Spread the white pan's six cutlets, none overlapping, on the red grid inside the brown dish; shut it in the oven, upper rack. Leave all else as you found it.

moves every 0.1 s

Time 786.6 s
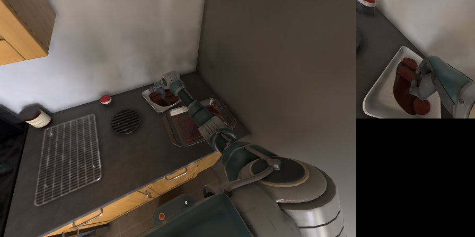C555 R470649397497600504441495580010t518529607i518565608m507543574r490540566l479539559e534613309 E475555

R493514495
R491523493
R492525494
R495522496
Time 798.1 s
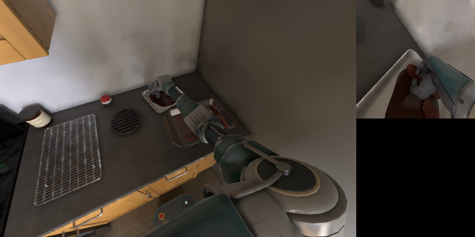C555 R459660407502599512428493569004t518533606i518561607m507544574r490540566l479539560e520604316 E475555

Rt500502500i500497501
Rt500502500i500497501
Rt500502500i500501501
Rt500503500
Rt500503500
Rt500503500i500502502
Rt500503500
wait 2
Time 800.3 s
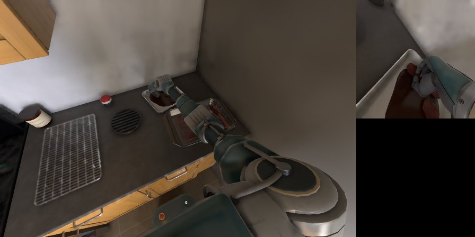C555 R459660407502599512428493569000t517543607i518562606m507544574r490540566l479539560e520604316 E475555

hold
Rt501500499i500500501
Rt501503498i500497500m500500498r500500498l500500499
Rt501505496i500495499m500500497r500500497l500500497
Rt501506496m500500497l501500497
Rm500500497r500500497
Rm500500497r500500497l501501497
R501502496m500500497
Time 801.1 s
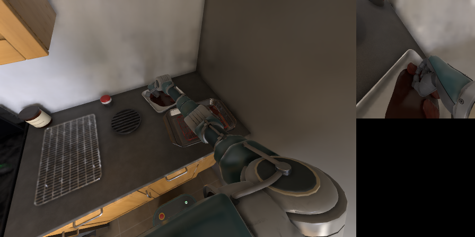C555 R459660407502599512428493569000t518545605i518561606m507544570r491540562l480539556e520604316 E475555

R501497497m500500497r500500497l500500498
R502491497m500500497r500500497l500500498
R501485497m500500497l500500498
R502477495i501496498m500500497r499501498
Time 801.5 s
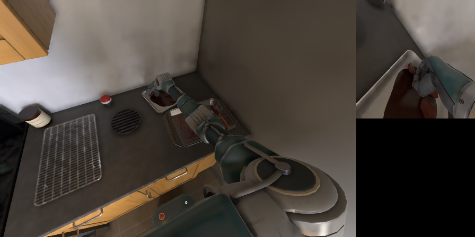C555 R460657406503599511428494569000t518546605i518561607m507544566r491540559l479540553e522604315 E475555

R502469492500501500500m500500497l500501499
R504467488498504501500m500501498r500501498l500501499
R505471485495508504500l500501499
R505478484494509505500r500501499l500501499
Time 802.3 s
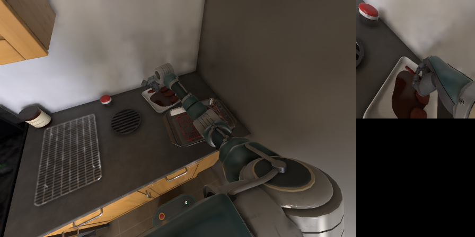C555 R462641398498600503438496578000t518546604i518561607m507545563r490542556l478542551e529608314 E475555

hold
hold
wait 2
R504498494500504500500
R511495489500509500500e512507495
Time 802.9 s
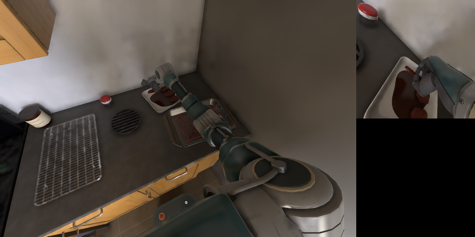C555 R463641398498600503440496580000t518546604i518561607m507545563r490542556l478542551e529608313 E475555

R522492480500517500500
R531488474500524500500
R536487468499528500500
R538485466499530500500
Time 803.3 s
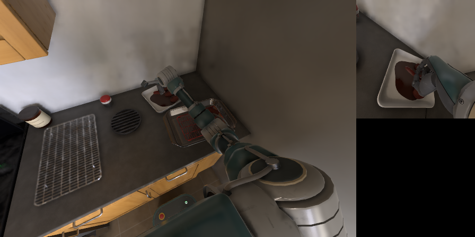C555 R474637389498600503466497594000t518546604i518561607m507545563r490542556l478542551e538616307 E475555

R540487465499530499500
R541490465498530499500
R542495465498528499500
R542498464498527499500
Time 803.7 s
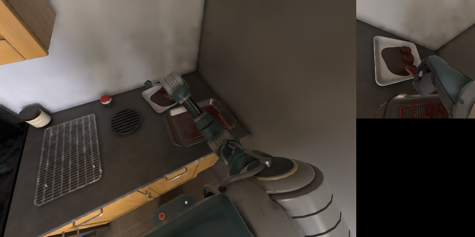C555 R490633375499600502506498600000t518546604i518561607m507545563r490542556l478542551e544622298 E475555

R543501463499526499500
R542504463499524499500
R534517470499517499500e520510474
R523529477499510499500
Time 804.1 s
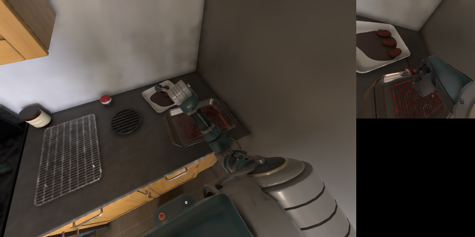C555 R507635362500600501537499593000t518546604i518561607m507545563r490542556l478542551e551628288 E475555

R510535482
R499533483499502500500
R492527480
R490521478
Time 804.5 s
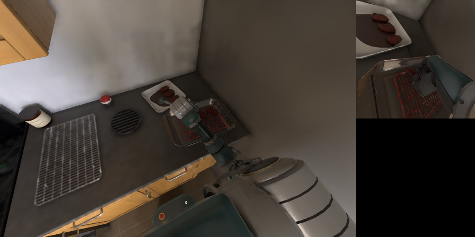C555 R508649355500600500541500591000t518546604i518561607m507545563r490542556l478542551e554632277 E475555

R491514481t500499500i500498499m500499502r500500502l500499501
R494509487t500490501i500501500m500499506r500499503l501499503
R497505492t499485502i499504501m500498508r500498508l501498507
Rt500485502m499499508r500499505l500499504
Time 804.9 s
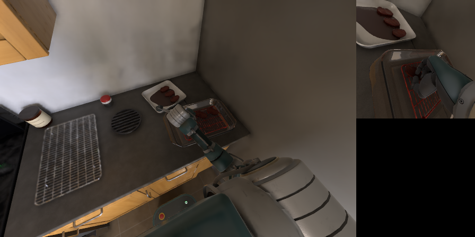C555 R506654349500600500541500591000t518538605i518562607m507544568r490541560l479540554e554633273 E475555

R499500497t500491502m499500506
R498499497t500497500r500500502l500500502
Rl501499503
Rr500500502
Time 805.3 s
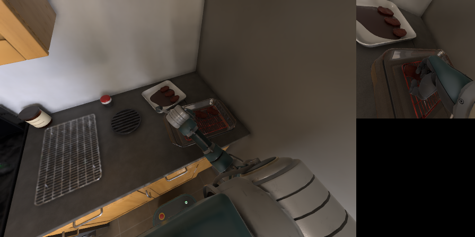C555 R506654349500600500541500591010t518529607i517565608m506543574r490541564l478539558e554633273 E475555

Rr500500502
hold
R500498499
R500492499
R500485502
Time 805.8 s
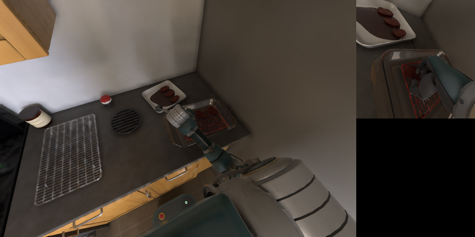C555 R506652349500600500541500591010t517529606i517565608m506543574r490541566l479538560e554633273 E475555

R498479510
R496476520500499500500
R492479533500498500500e489489533
R490485542501495500500
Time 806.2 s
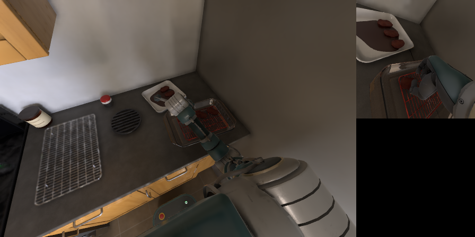C555 R504643359500600500539500592010t517529606i517565608m506543574r490541566l479538560e550631282 E475555

R490492544502487500500
R491498540502479500500
R491502536503472500500
R491504534503468501500
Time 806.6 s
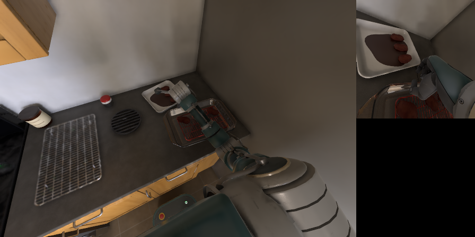C555 R500643376500600502509498600010t517529606i517565608m506543574r490541566l479538560e551625292 E475555

R491506534503466501500
R492506534504466501500
R491507534504466501500
R492506533503466502500
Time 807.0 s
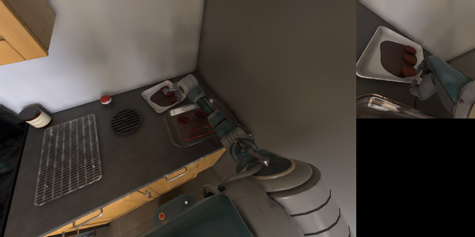C555 R497645389497600505469494595010t517529606i517565608m506543574r490541566l479538560e556618300 E475555

R492506532503468502500
R493505530503471501500
R495503522503478501500
R496501513502486501500
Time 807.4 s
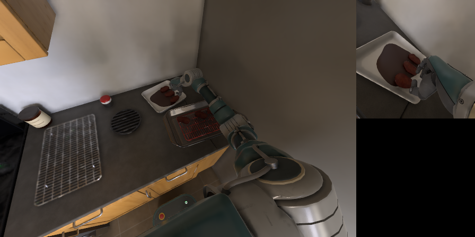C555 R494647402493600507433490574010t517529606i517565608m506543574r490541566l479538560e555610309 E475555

R498501504502493501500
R499500500
hold
hold
hold
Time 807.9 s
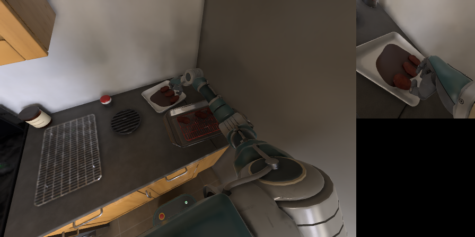C555 R493647403492599508430489571010t517529606i517565608m506543574r490541566l479538560e554609310 E475555

R495505498
R490512498500501500500
R487520498
R488523498500501500500
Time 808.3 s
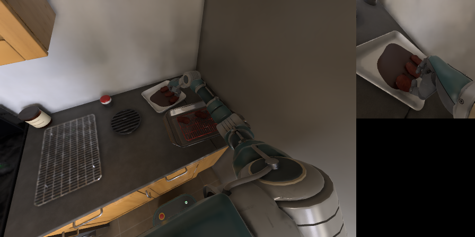C555 R490652403492599508431489571010t517529606i517565608m506543574r490541566l479538560e551610310 E475555

R492521498500501500500
R497516498
hold
R500502498
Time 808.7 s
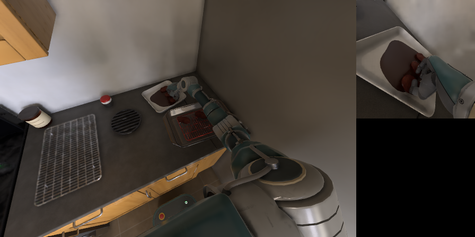C555 R489659403492599508432489572009t517530606i517565608m506543574r490541566l479538560e548612309 E475555

hold
hold
R497501502t500499501
R494501505
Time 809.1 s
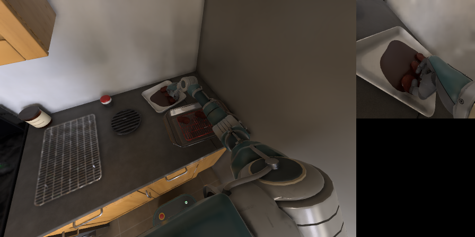C555 R488659403492599508432489572009t517530606i517565608m506543574r490541566l479538560e547611310 E475555

R490501509
R487501511t500499501
R487501510
R490500508
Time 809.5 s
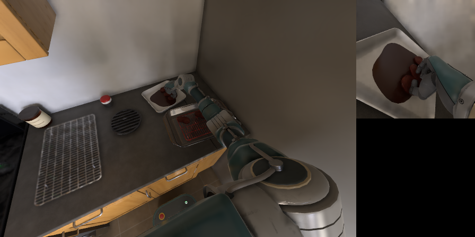C555 R484659408492599507432489572010t517529606i517565608m506543574r490541566l479538560e541608314 E475555

R495496504
R499491500t501500501
R505484495500500499500
R511480491499500499500
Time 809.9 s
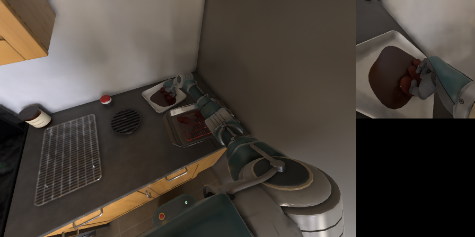C555 R484656408493599507431490572010t518529607i517565608m506543574r490541566l479538560e541607314 E475555

R520481487498500498500t500500499
R524485485498500498500
R521489487498500498500
R513493490
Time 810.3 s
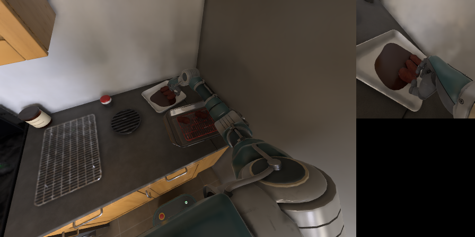C555 R492650404496600505431493572010t518529606i517565608m506543574r490541566l479538560e550608312 E475555

R506497495499500499500
hold
R500499499
hold
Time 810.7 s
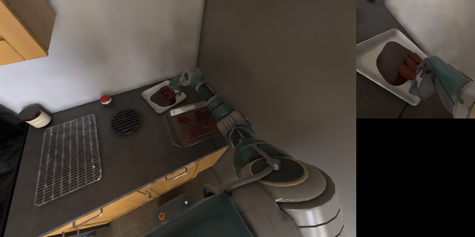C555 R494649403496600504431495572010t518529606i517565608m506543574r490541566l479538560e552608311 E475555

hold
R496506497
R493514496500501500500
R491522494
R491525495
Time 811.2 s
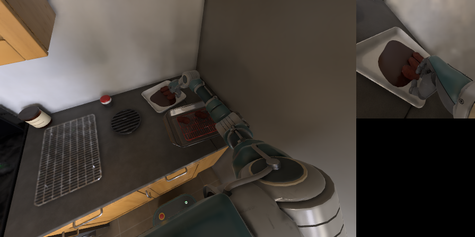C555 R492654402496600504432495573010t518529606i517565608m506543574r490541566l479538560e550610311 E475555

R494523496
R497516497
R500508498
hold
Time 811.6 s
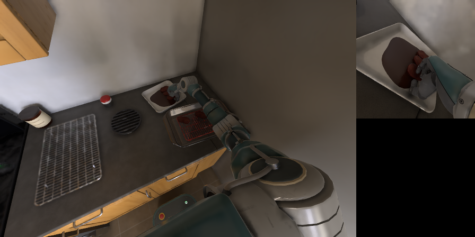C555 R490660402496600504432494573010t518529606i518564606m506543574r490541566l479538560e548611310 E475555

Ri500501502
Rt499500501
Ri499501503
hold
R501506497t500503500i500499502
Rt500505500i500496501
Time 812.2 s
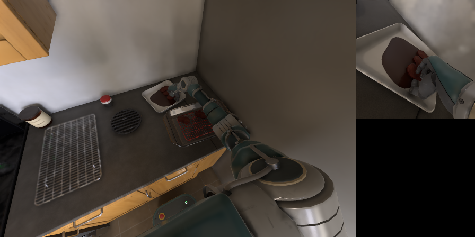C555 R490660402496600505432493573007t517531606i518563607m506543574r490541566l479538560e548611310 E475555

hold
Rt500503500i500497501
R501506497i499502501
Rt500502500
Rt500503500
hold
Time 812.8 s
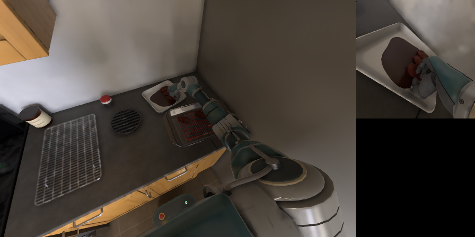C555 R490660402496600505432494573002t517536606i518562606m506543574r490541566l479538560e548611310 E475555

Rt500503500i499502502
hold
hold
hold
hold
Rt500501500
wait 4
Rt501499499i500500501
Rt501501498i500498500m500500497r500500498l500501498
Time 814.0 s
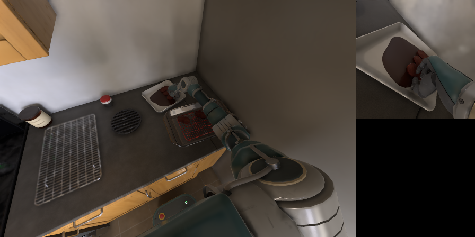C555 R490660402496600505432493573001t518537606i518562606m506544574r490541566l479539559e548611310 E475555

Rt501503498i501496500r500500497l501500497
Rm500500497l501500497
R500504497m500500497r500500497l501501497
R500500496t500503499m500500497r500500497l501501497
R501495496m500500497
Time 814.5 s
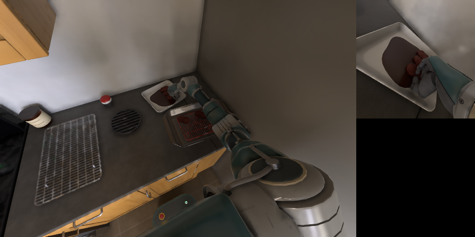C555 R490660402496600505432494573000t518539605i519560605m506544569r490541561l479540555e548611310 E475555

R501490497i500497500m500500497r500500497l500500498
R501483497t500503499m500500497l500500498
R501474495t500503499i500496499m501500497r500501497
R502468491500501500500t500503499m501500497l500501498
